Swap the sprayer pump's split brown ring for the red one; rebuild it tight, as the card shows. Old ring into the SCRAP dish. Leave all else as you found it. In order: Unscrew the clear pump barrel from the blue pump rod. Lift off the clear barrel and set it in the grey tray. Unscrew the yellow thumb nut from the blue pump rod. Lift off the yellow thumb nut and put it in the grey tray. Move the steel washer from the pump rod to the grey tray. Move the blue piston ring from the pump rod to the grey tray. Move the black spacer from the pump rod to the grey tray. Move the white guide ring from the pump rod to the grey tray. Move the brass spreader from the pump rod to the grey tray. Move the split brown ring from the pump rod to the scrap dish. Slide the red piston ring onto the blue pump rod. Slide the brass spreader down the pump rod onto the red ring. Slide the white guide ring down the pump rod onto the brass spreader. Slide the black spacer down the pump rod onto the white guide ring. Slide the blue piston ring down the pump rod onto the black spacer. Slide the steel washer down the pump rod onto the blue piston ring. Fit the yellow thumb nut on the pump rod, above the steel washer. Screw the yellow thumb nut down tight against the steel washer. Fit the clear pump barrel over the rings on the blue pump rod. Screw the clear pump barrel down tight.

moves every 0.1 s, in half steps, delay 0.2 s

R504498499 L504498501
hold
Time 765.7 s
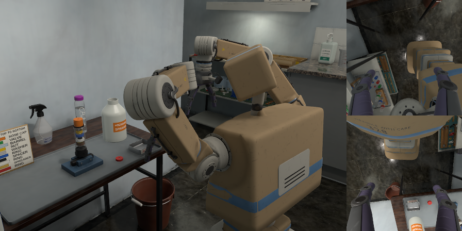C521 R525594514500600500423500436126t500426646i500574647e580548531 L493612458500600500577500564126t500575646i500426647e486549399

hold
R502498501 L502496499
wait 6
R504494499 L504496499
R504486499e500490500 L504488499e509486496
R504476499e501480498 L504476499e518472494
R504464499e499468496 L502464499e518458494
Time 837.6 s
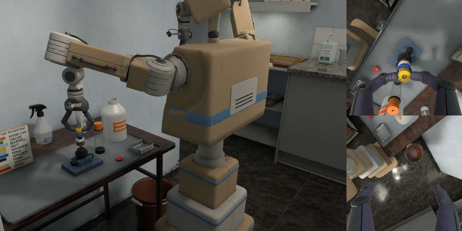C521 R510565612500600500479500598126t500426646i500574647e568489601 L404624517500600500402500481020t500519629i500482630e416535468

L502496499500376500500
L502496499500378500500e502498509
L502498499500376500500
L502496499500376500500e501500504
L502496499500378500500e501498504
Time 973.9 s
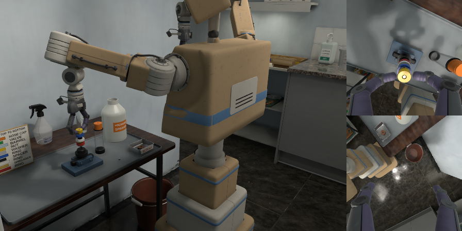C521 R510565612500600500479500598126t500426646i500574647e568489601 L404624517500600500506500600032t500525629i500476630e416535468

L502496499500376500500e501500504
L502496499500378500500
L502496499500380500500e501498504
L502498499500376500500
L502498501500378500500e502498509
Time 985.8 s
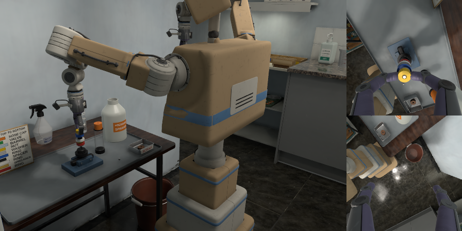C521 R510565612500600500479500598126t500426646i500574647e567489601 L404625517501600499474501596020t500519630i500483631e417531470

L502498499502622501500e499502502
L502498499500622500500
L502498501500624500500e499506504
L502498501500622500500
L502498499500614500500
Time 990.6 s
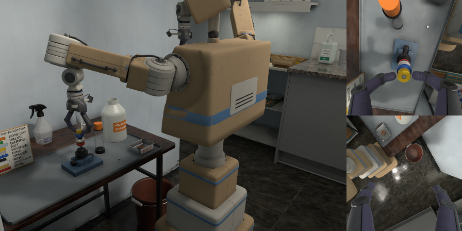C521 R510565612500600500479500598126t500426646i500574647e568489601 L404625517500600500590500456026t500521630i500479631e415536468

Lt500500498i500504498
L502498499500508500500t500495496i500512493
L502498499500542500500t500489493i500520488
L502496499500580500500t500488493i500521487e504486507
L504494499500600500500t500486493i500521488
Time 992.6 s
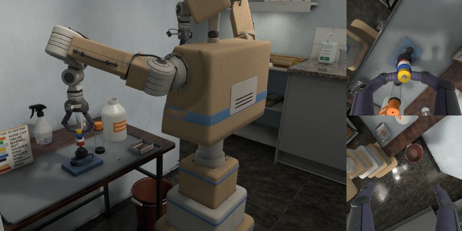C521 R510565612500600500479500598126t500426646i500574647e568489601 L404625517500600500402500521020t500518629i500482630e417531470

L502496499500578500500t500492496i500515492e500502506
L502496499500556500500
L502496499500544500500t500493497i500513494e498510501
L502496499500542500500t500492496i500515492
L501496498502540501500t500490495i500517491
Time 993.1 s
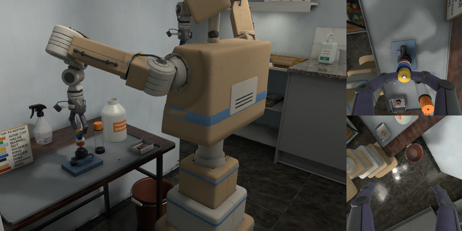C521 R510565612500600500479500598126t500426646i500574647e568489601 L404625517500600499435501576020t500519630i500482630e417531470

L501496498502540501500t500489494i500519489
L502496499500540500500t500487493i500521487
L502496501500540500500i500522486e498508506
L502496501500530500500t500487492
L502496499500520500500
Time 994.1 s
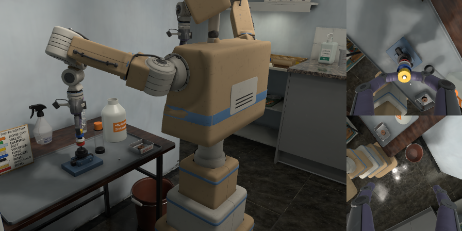C521 R510565612500600500479500598126t500426646i500574647e568489601 L404625517501600499478501598019t500518630i500483630e417532470

L502496501500516500500
L502496501499516502500
L502496499500498500500
hold
hold
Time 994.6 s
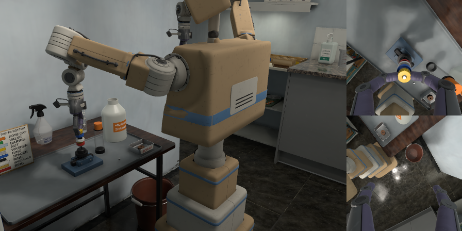C521 R510565612500600500479500598126t500426646i500574647e568489601 L404625517500600499487501599019t500518630i500483630e417531470

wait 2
L502496499501500502500t500491495i500516491
Lt500497499i500505498
L502496499502498501500t500501500i500499500
L502494499t500503500i500497500
L502476499t500505500i500495500
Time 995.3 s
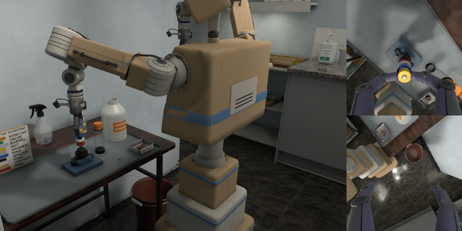C521 R510565612500600500479500598126t500426646i500574647e568489601 L404625517500600500484500599020t500519630i500482630e417531469

L503456503499494502500t500516503i500482504
L510452523499458502500t500515504i500484504
L518464548500418500500t500510503i500489503
L523480568498398499500e515504568
L526490579498392499500e523502583
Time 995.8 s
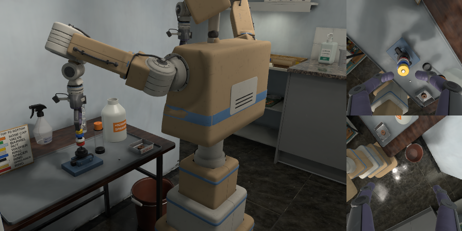C521 R510564612500600500479500598126t500426646i500574647e568489601 L405617520499600500465499594052t500535633i500466634e418529472

L529496586500390500500t500499500e530504589
L528500582500392500500e534510583
L525504575502392501500e535518580
L523508568502392501500e536520574
L516514548500394500500e527526555
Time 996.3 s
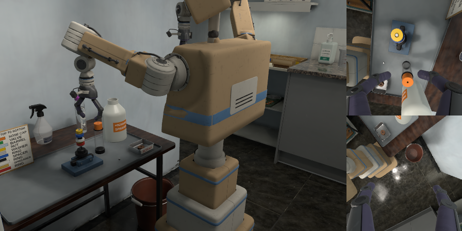C521 R510565612500600500479500598126t500426646i500574647e568489601 L411616541500600499403500526053t500535634i500465634e426530493

L511514530499400502500e521520539
L507510512500432500500
L502502501502474501500
L501498496
hold
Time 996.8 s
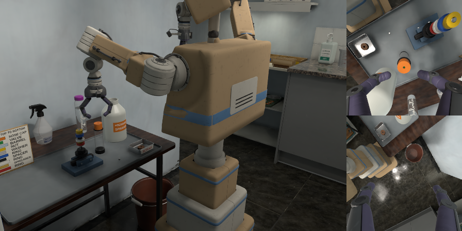C521 R510565613500600500479500598126t500426646i500574647e568489601 L414619551500600499412500452053t500535634i500465634e430534501

L502500499500500500500
L502520499
L502542499
L502558499
L503562497
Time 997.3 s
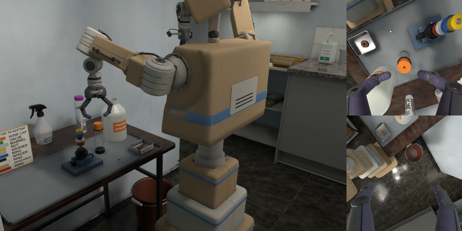C521 R510565612500600500479500598126t500426646i500574647e568489601 L414623550500600499413500451053t500535634i500465634e430537501

L501562496
L501560496
L501550498
L502536499
L503520497
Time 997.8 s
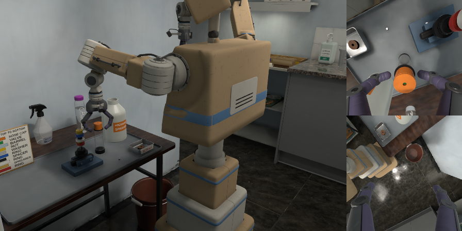C521 R510565612500600500479500598126t500426646i500574647e568489601 L414639550500600499413500451053t500535634i500465634e430547503

hold
hold
hold
hold
Lt500497497i500505496
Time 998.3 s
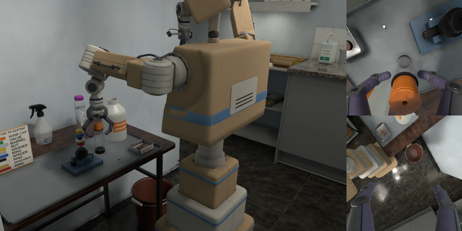C521 R510565612500600500479500598126t500426646i500574647e568489601 L414643550500600499413500452053t500535634i500465634e429549503

L501496498502498501500t500495496
Li500505497
Li500504499
Li500505500
L503498497500498500500t500499500i500505500
Lt500503502i500505500
Lt500496500i500502499
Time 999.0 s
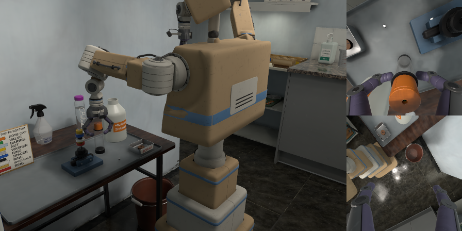C521 R510565612500600500479500598126t500426646i500574647e568489601 L414642551500600500413500451041t500530630i500473631e429549503

Lt500492498i500506497
Lt500489496i500510496
Lt500490496i500512495
Li500513495
hold
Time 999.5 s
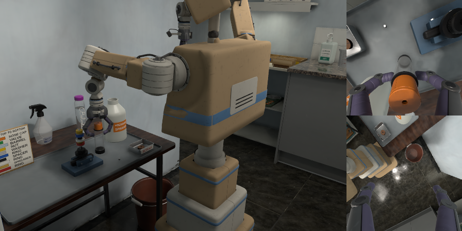C521 R510565612500600500479500598126t500426646i500574647e568489601 L414643551500600500413500450037t500528630i500474631e429549503

hold
L501482498
L501466498500496500500
L501448496500466500500
L503434495500434500500
L502412494500416500500e500452492
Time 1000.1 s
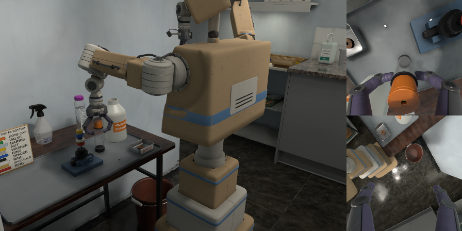C521 R510565612500600500479500598126t500426646i500574647e568489601 L414639551500600500415500448037t500527630i500474630e429546502

L500396492498412499500e510428494
L498388485498412499500e515414490
L497386479500412500500e517414484
L491394463500412500500e510424470
L487406447498412499500e505436458
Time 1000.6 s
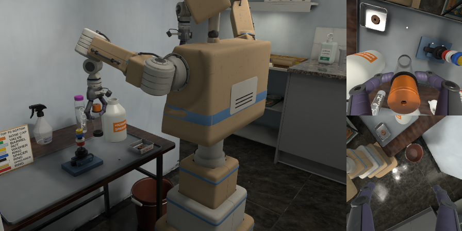C521 R510565612500600500479500598126t500426646i500574647e568489602 L414615549500600500472500404037t500527630i500474630e430528497

L479428424499412498500e492448438
L475450408501412498500e484456421
L473476400500412500500e476478413
L473490400500410500500e475494417
L479498418498410499500e484498436
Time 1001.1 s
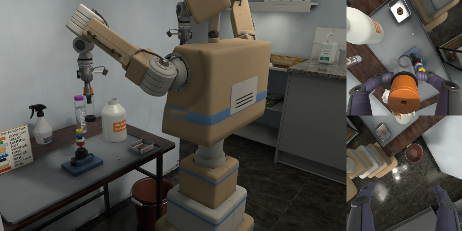C521 R510565612500600500479500598126t500426646i500574647e568489602 L408596532500600500546500411037t500527630i500474630e427515479

L486498444498420499500e492500461
L493498471498448499500
L499498489500478500500
hold
hold
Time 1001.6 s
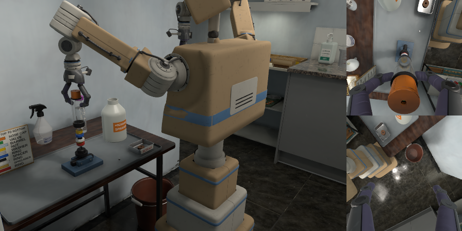C521 R510565612500600500479500598126t500426646i500574647e567489602 L403596517500600500590500456037t500527630i500474630e424515468

hold
hold
L502508499
L503522497499500502500
L503536497
L502544499
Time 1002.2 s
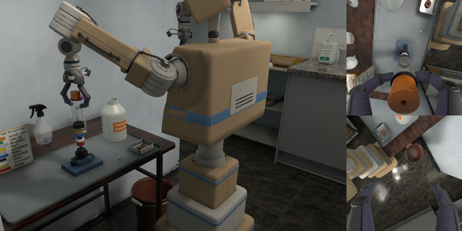C521 R510565612500600500479500598126t500426646i500574647e567489601 L403599517500600500590500456037t500527630i500474630e423516468

L502550499
L502554499
L502552499
L502552499
L502550499
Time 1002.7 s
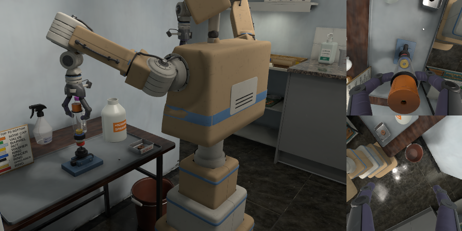C521 R510565612500600500479500598126t500426646i500574647e568489601 L403612517500600499590500456037t500527630i500474630e419524468

L502544499
L502532499
L502520499
L502508499
hold
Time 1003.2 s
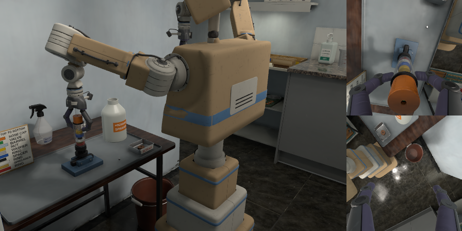C521 R510565612500600500479500598126t500426646i500574647e568489601 L403623517499600500590500456037t500527630i500474630e417530469

hold
L502498499500548500500
L502498501500596500500e498508501
L502498501500620500500
L500498500500624500500
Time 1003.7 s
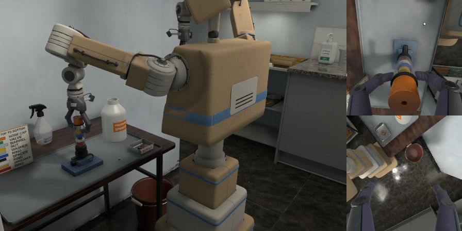C521 R510565612500600500479500598126t500426646i500574647e568489602 L403623517499600500572500431037t500527630i500474630e417530469

L502498499500624500500
L502498501500624500500e501500504
L502498501500622500500e499506504
L502498501500624500500
L502498499500624500500e499506504
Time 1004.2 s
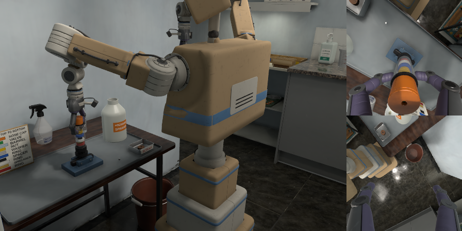C521 R510565612500600500479500598126t500426646i500574647e567489602 L403623517500600501473501404037t500527630i500474630e417530469

L502498499500624500500
L502498499500622500500e498508506
L502498499500622500500
L502498499500620500500e500502506
L502498499500622500500
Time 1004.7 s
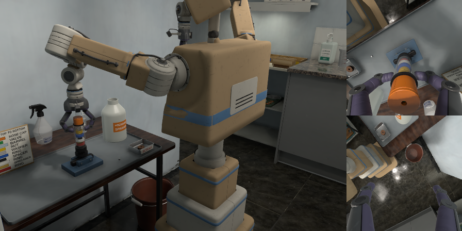C521 R510564612500600500479500598126t500426646i500574647e567489602 L404623518501600501402501479036t500527630i500474630e417530469

L502498499500624500500e500504506
L502498499500622500500
L502498499500624500500e499506504
L502498499502624501500
L502498499502624501500e499504504
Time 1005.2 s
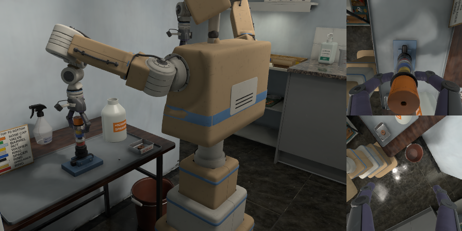C521 R510564612500600500479500598126t500426646i500574647e567489601 L404623517501600499435501576037t500527630i500474630e417530470

L503498497500626500500
L503498497500622500500e499504504
L502498499500624500500
L501498498502624501500e499504502
L501498498502624501500
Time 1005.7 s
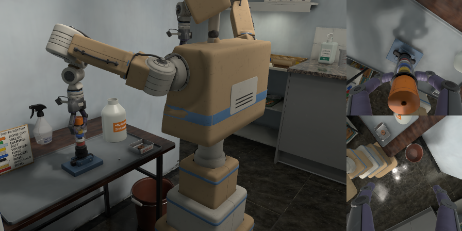C521 R510565612500600500479500598126t500426646i500574647e567489602 L404624517501600499537501593037t500527630i500474630e417530470

L501498498500622500500
L501498498500614500500
L502498499500576500500
hold
L502498499500506500500
